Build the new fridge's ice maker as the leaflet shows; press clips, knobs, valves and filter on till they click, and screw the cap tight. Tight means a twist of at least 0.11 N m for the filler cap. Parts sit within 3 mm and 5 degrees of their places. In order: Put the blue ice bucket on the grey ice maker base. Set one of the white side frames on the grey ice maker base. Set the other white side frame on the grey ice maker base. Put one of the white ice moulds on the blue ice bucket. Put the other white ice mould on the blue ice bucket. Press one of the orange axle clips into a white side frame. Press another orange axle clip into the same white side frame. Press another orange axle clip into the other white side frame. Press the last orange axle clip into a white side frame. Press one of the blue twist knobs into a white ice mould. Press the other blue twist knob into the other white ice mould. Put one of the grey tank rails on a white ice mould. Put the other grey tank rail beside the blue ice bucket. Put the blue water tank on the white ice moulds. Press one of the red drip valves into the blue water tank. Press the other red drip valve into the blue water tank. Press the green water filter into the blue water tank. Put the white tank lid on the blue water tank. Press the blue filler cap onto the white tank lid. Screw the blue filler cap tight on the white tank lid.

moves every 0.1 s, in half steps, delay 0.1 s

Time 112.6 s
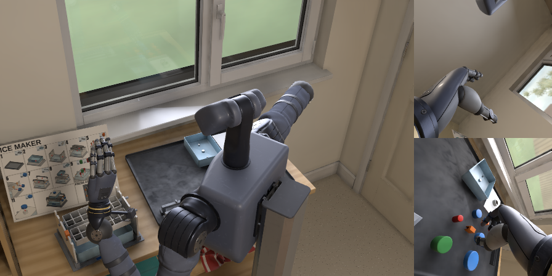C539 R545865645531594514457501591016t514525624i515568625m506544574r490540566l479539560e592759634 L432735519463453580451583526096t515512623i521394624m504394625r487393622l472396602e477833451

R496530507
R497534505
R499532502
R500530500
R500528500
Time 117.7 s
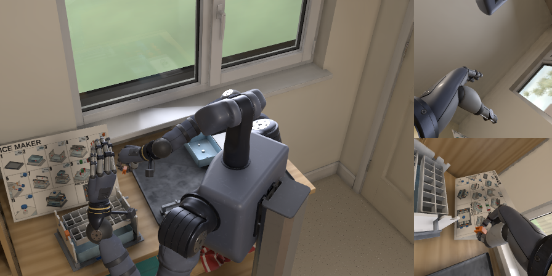C539 R426839608472592527404471502002t515535624i516558625m507545562r490543556l478542551e526776636 L432735520463453580451583526096t515512623i521394624m504394625r487393622l472396602e477833451

R422496429501476506500e428504468
R425496424503474507500e434508465
R431496418502474508500e436510462
R435496416502476508500e439510459
R438494415502476508500e441508455
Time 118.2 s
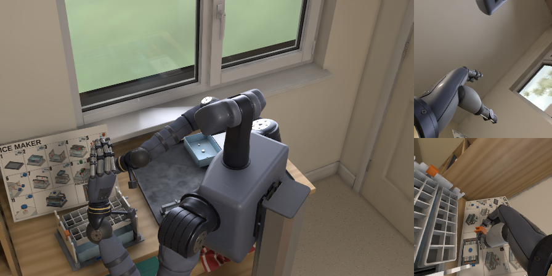C539 R407838589462590521408466481002t515535624i516558625m507545562r490543556l478542551e510777628 L432735519463453580451583526096t515512623i521394624m504394625r487393622l472396602e477833451

R437494413500476507500e441506451
R436496414500474507500e442506446
R439498416502474508500e444500446
R444502424502474508500e450504444
R461516446501480506500e468516454
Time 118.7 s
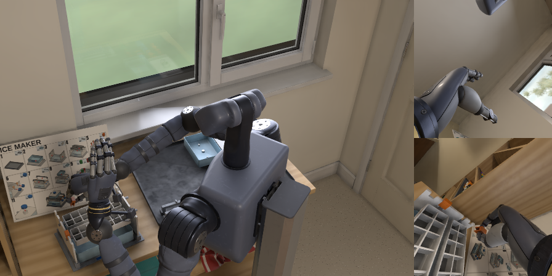C539 R389837565452587512417461460002t515535624i516558625m507545562r490543556l478542551e494778614 L432735519463453580451583526096t515512623i521394624m504394625r487393622l472396602e477833451

R481528471500488504500e487526468
R495522490e498522485
Re500510496
hold
R500500500
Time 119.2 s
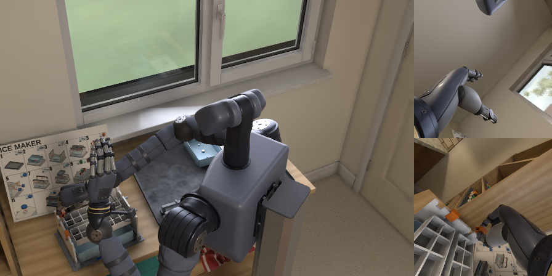C539 R383841557448585508424458451002t515535624i516558625m507545562r490543556l478542551e489782607 L432735520463453580451583526096t515512623i521394624m504394625r487393622l472396602e477833451

hold
hold
hold
R500504500499502502500
R498510499495504504500
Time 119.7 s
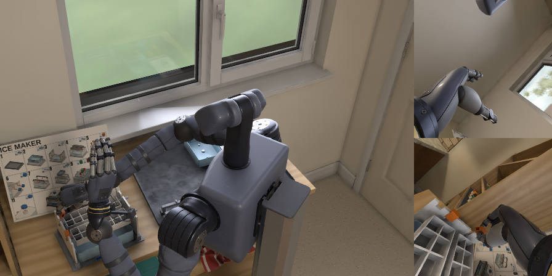C539 R383841557448585507424458451002t515535624i516558625m507545562r490543556l478542551e489782607 L432735520463453580451583526096t515512623i521394624m504394625r487393622l472396602e477833451

R498512499495504504500
R498510499495506504500t503514496
R498510499495506504500
R501512498
R498508499
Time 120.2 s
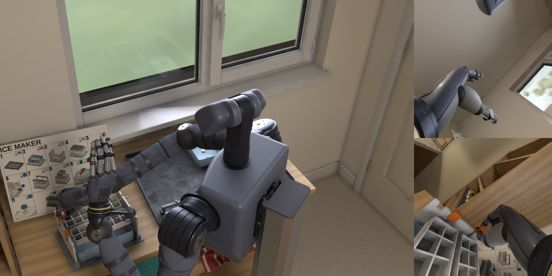C539 R383844557446584506423453457002t516535624i516558625m507545562r490543556l478542551e492789605 L432735519463453580451583526096t515512623i521394624m504394625r487393622l472396602e477833451

R493502496
R493502493
R492500495
R492500495501500498500
R491498492508500488500
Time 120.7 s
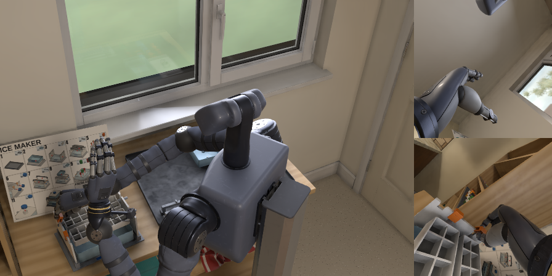C539 R381845556446584506423453457002t516535624i516558625m507545562r490543556l478542551e491791603 L432735519463453580451583526096t515512623i521394624m504394625r487393622l472396602e477833451

R491498492513500480500
R492498495515500476500
R492498495515500476500e457426468
R493500496514500478500e464442463
R493502496513500480500e471456460
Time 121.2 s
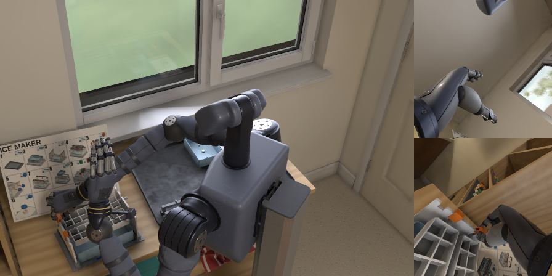C539 R380845555462591516416474452002t515535624i516557625m507545562r490543556l478542551e481774597 L432735519463453580451583526096t515512623i521394624m504394625r487393622l472396602e477833451

R492502497513500480500e476470459
R492502497513500480500e481484459
R495504497511500483500
R499506497509500487500
R503508499505500492500
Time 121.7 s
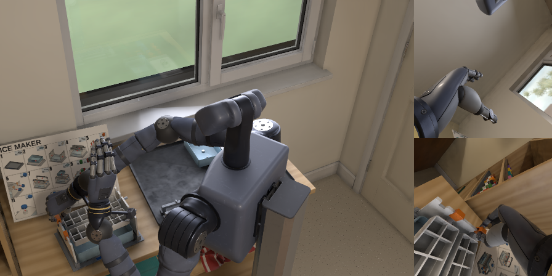C539 R379846554478594527413493451002t515535624i516558625m507545562r490543556l478542551e475768587 L432735519463453580451583526096t515512623i521394624m504394625r487393622l472396602e477833451

R508508503
R508508505500500500500
R505508503e506514509
R502510501e505518503
R502510501e503514499
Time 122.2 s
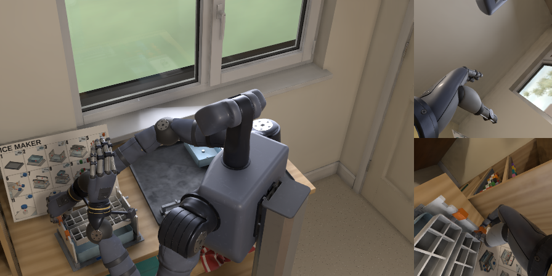C539 R380848555480594528413496450002t515535624i516558625m507545562r490543556l478542551e475769586 L432735520463453580451583526096t515512623i521394624m504394625r487393622l472396602e477833451

R500510500e504508498
Re501508498
hold
hold
R502504501500500500500
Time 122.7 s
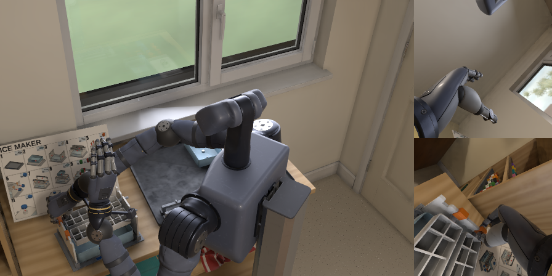C539 R380849555479594528413496450002t515535624i516558625m507545562r490543556l478542551e475771586 L433735519463453580451583526096t515512623i521394624m504394625r487393622l472396602e477833451

R502500501t503511496i502490496
R500500500t501504499i501497499e503504502
Rt500499500i500501500e502508501
Rt499498500i499502500
Rt500496500i499502500
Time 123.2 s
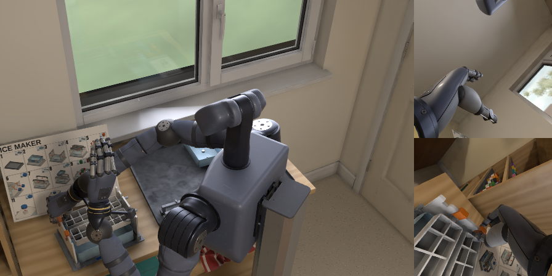C539 R380849555480594528413496450004t515534624i516560626m507545562r490543556l478542551e476771587 L432735520463453580451583526096t515512623i521394624m504394625r487393622l472396602e477833451

Rt500496500i499503500
Rt500492500i499507500m500499505r500498504l500498503
Rt500494500i500507500m500499504r500499503l500499503
Rm500499507r500498507l501498506
Rm500500503r500499504l501499503
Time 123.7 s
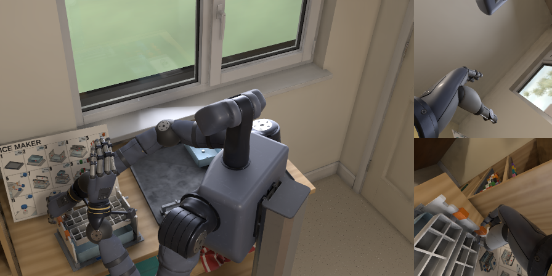C539 R380849555479594528413496450015t515526624i515567625m507544566r490542559l478541553e476771587 L432735519463453580451583526096t515512623i521394624m504394625r487393622l472396602e477833451

Rm500498504r500500504l501498503
Rm500499504r500500502l501499503
Rr500500502
Rr500500502
Rm500501502r500500502l500500501
R500494500r500499501
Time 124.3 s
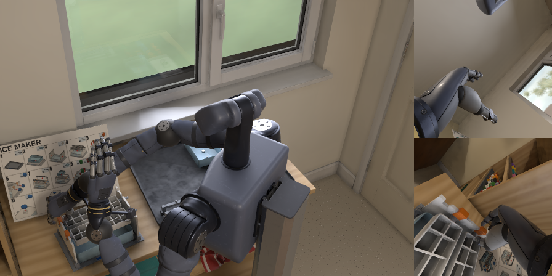C539 R380849555479594528413496450016t515525624i515569626m507543573r490541565l479539559e476771587 L432735519463453580451583526096t515512623i521394624m504394625r487393622l472396602e477833451

R500474500500502500500e504496512
R506454506500504500500e510496530
R528454530497512501500e527506562
R550464560494522501500e544510587
R563478580494526501500e555510592
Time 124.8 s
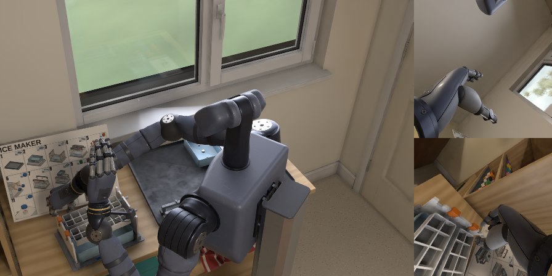C539 R384840559481594528410495456016t515525624i515569626m507544574r490540566l479539559e479771594 L432735519463453580451583526096t515512623i521394624m504394625r487393622l472396602e477833451

R569490585494524501500e560504588
R574498585493524500500e563500583
R576500582493524500500e568500576
R578498578494524498500e572500569
R583500574494524498500e576504563
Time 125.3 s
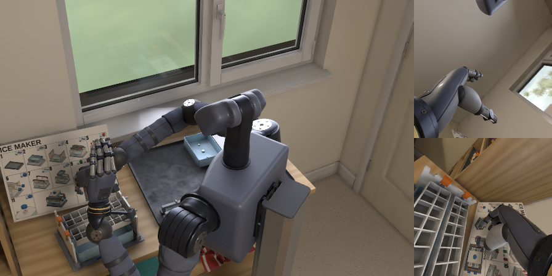C539 R403837582486595526403491479016t515525624i515569626m507544574r490540566l479539559e495772618 L432735519463453580451583526096t515512623i521394624m504394625r487393622l472396602e477833451

R587500572494524501500e579502558
R589500569494524501500e583500553
R590502564494524498500e584500546
R591502562494524498500e586496540
R592502561496524500500
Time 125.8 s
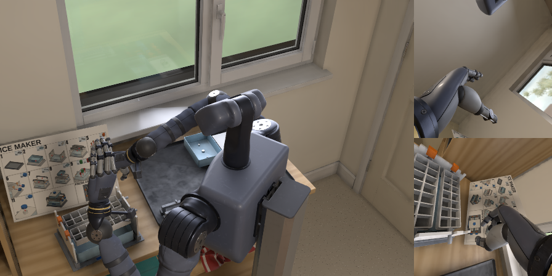C539 R427837601490597524401490502016t515525624i515569626m507544574r490540566l479539559e518773634 L432735520463453580451583526096t515512623i521394624m504394625r487393622l472396602e477833451

R594502560496524500500
R594500560493522500500
R592500561493522500500
R592500561496524500500e594480512
R592502561496524500500e593476507
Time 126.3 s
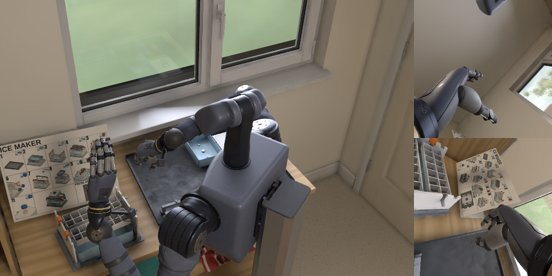C539 R453837618494598520404489524016t515525624i515569626m507544574r490540566l479539559e544771642 L432735520463453580451583526096t515512623i521394624m504394625r487393622l472396602e477833451

R592500561494524501500e595476499
R593500559493524500500
R593502559493524500500
R593506559494524501500
R594510557496524500500
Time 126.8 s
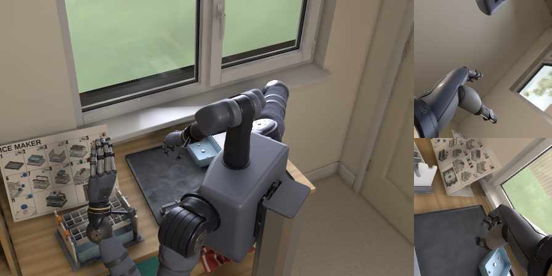C539 R481838636497599515413490548016t515525624i515569626m507544574r490540566l479539559e576763640 L432735520463453580451583526096t515512623i521394624m504394625r487393622l472396602e477833451

R594516553494524498500
R594522550493524500500
R595528548494524501500
R597536545494524501500
R596540540494524501500
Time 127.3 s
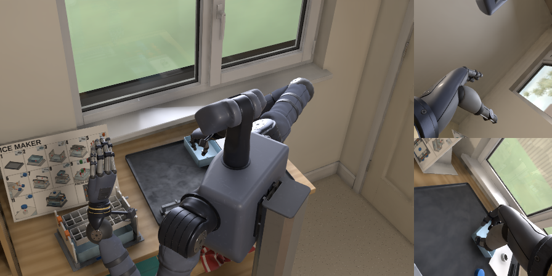C539 R505843648499600510425493566016t515525624i515569626m507544574r490540566l479539559e592756634 L432735520463453580451583526096t515512623i521394624m504394625r487393622l472396602e477833451

R594544539494524501500
R592544537494522501500
R594544538494522501500e525492483
R595546537496524500500
R593544536494524501500
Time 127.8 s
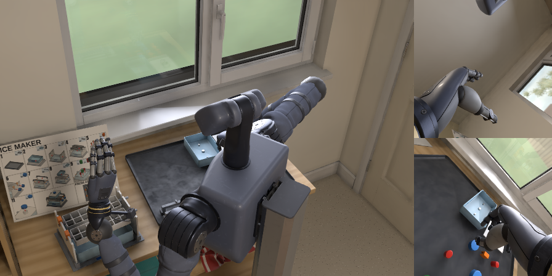C539 R531856659500600504441496581016t515525624i515569626m507544574r490540566l479539559e601751628 L432735520463453580451583526096t515512623i521394624m504394625r487393622l472396602e477833451

R590542534493522500500
R573536530496518500500
R554526523497514501500
R529514511498508499500
hold
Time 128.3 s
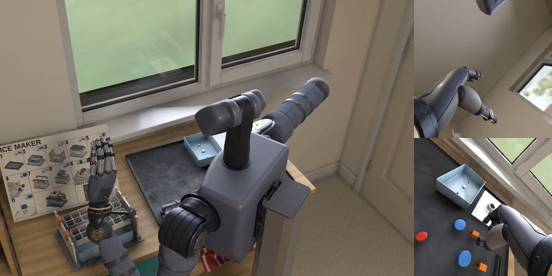C539 R550865667499600500456500590016t515525624i515569626m507544574r490540566l479539559e603751627 L432735520463453580451583526096t515512623i521394624m504394625r487393622l472396602e477833451

hold
hold
hold
hold
R499514502502504501500
R497528501502506501500
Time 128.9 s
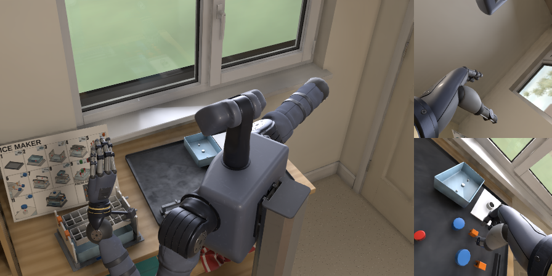C539 R551865667500600500456500590016t515525624i515569626m507544574r490540566l479539559e603751627 L432735520463453580451583526096t515512623i521394624m504394625r487393622l472396602e477834451

R497534501500504500500
R499532502
R500530500
R501526498
R501516498
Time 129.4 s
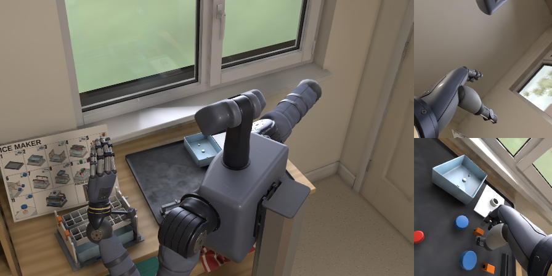C539 R550874667500600500459500591016t515525624i515569626m507544574r490540566l479539559e596756631 L432735520463453580451583526096t515512623i521394624m504394625r487393622l472396602e477834451

hold
hold
Rt501504500i500496500
Rt501505500i500495500
Rt500505500i500495500
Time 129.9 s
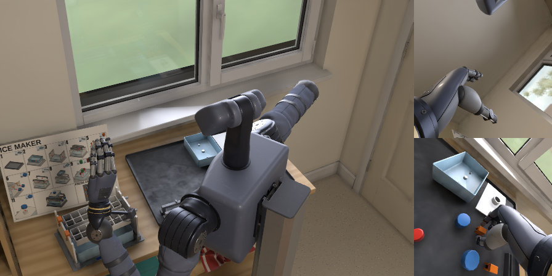C539 R550876667500600500459500591012t515528624i515566626m507544574r490540566l479539559e596757632 L432735520463453580451583526096t515512623i521394624m504394625r487393622l472396602e477834451

Rt500504500i500494500
Rt499504500i500494500
Rt500504500i501494500
Rt500504500i501494500
Rt500501499i500498499
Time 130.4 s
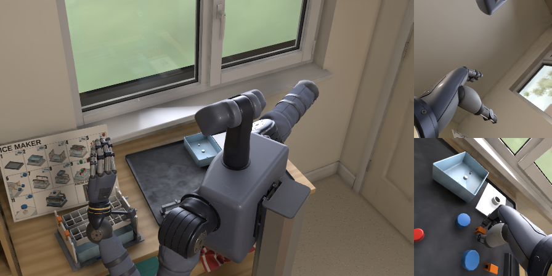C539 R550876667500600500459500591004t515533625i516559626m507544574r490540566l479539559e596757632 L432735520463453580451583526096t515512623i521394624m504394625r487393622l472396602e477834451

Rt501506498i501493497m500500499r500500499l500501499
Rt501512496i502488495m500500497r500500497l500500498
Rt502515495i503486495l501500497
Rm500500497r500500497l501501497
Rm500500497r500500497l501501497
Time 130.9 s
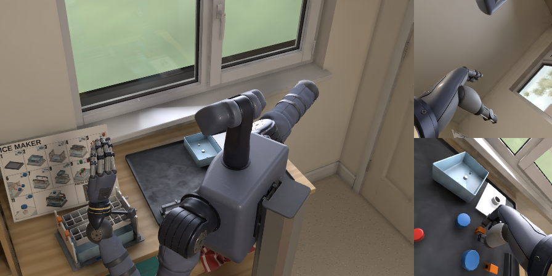C539 R550876667500600500459500591001t515534624i517557625m507544572r490540563l479539557e596757632 L432735520463453580451583526096t515512623i521394624m504394625r487393622l472396602e477834451

Ri501486495m500500497r500500497
Rm500500497r500500497l500500498
R500496500
R500476500m500500497r500501497l500500498
R497452498500498500500
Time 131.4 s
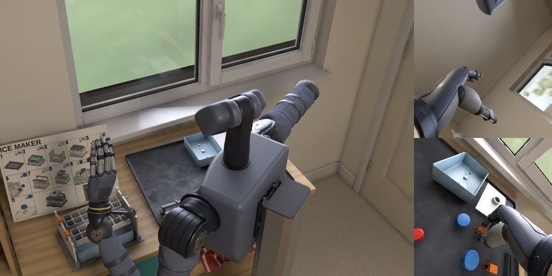C539 R550875667500600500459500591001t515534624i516557625m507544567r490540559l479540554e596757631 L432735520463453580451583526096t515512623i521394624m504394625r487393622l472396602e477834451

R487438487502488504500m500500497l500501498
R474434474503478507500
R455438459502470508500m500501498r499501499
R439446447501466510500
R431452442502466511500
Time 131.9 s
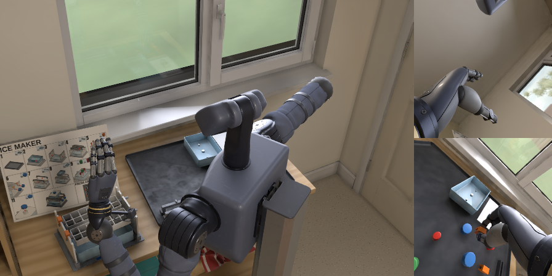C539 R543858660495600502443496582002t515534624i516557625m507545564r490541557l479541551e605749625 L432735519463453580451583526096t515512623i521394624m504394625r487393622l472396602e477834451

R427452439504468509500m500500499r500502499l500501499
R428452438502468508500
R429454436501466510500
R427458437502466511500
R425464436504466509500
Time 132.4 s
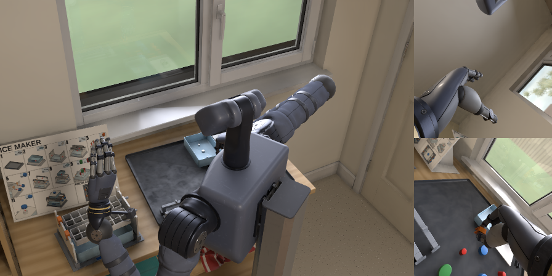C539 R523845643486599501421488560002t515534624i516557625m507545563r490543556l478542550e607745623 L432735519463453580451583526096t515512623i521394624m504394625r487393622l472396602e477834451

R423472434502466508500
R421478433501466510500
R420482432502466511500
R420488432502466511500
R420494432504466509500
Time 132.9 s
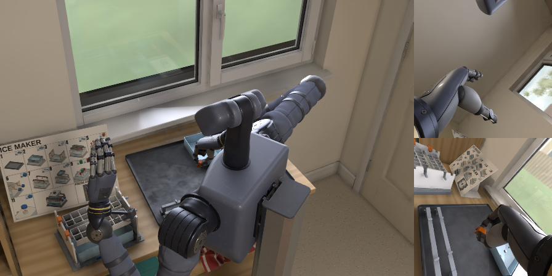C539 R501839624477597498407479532002t515534624i516557625m507545563r490543556l478542550e600750628 L432735520463453580451583526096t515512623i521394624m504394625r487393622l472396602e477834451

R418498431504466509500
R418498431501468510500
R420498432501468510500e430546529
R420496432504466509500e422542526
R420496432504466509500e416536525
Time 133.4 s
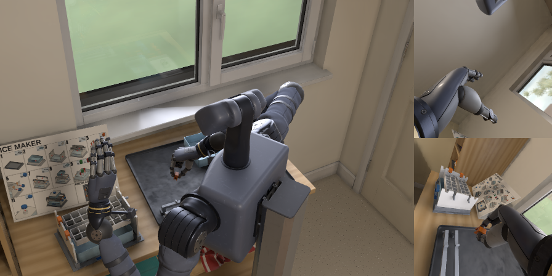C539 R479838605470595492405470501002t515534624i516557625m507545563r490543556l478542550e584763637 L432735520463453580451583526096t515512623i521394624m504394625r487393622l472396602e477833451

R421496431504468509500
R420494432504468509500
R420494432502468508500
R419492434501466510500
R425494438502466511500
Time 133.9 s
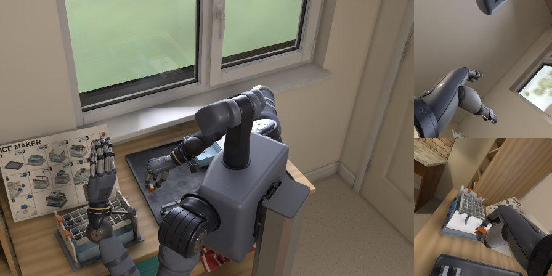C539 R456837585466593484412463470002t515534624i516557625m507545563r490543556l478542550e558771642 L432735520463453580451583526096t515512623i521394624m504394625r487393622l472396602e477833451

R436500445504468509500
R455516462503476507500
R475528479501486506500
R491522492
hold
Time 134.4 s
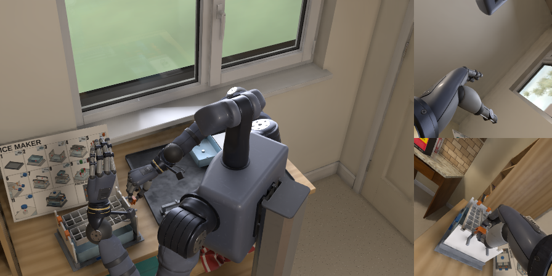C539 R443841574464591478423458451002t515534624i516557625m507545563r490543556l478542550e537773640 L432735519463453580451583526096t515512623i521394624m504394625r487393622l472396602e477833451

R502500501500500500500
hold
hold
hold
hold
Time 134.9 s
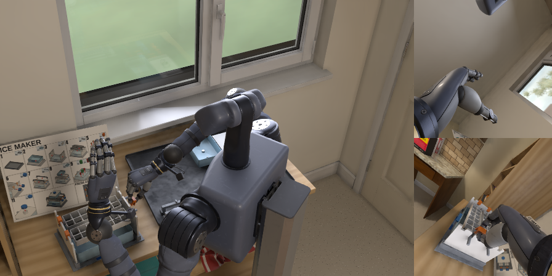C539 R443841574464591478424458451002t515534624i516557625m507545563r490543556l478542550e537773640 L432735519463453580451583526096t515512623i521394624m504394625r487393622l472396602e477833451

R501504498497502501500
R499510497496506500500
R499512497496506500500
R499510497494506501500
R501510498494506501500
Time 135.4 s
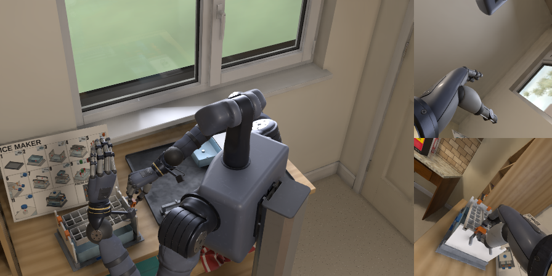C539 R443843574464590476422457455002t515534624i516557625m507545563r490543556l478542550e538777639 L432735520463453580451583526096t515512623i521394624m504394625r487393622l472396602e477833451

R500510500497504501500
R498508499
R495506497
R492502495
R490500494
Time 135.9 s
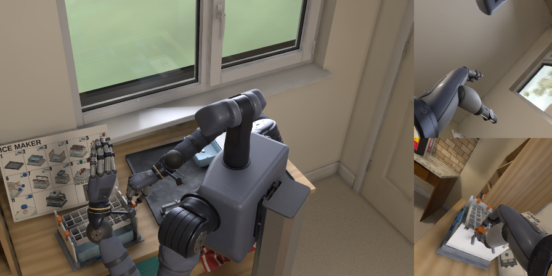C539 R442845573463590476421456458002t515534624i516557625m507545563r490543556l478542550e539782638 L432735520463453580451583526096t515512623i521394624m504394625r487393622l472396602e477833451

R490500494501500498500
R493498493505500492500
R493498493511500483500
R490498494514500478500e425420502
R492498495515500476500e421414494
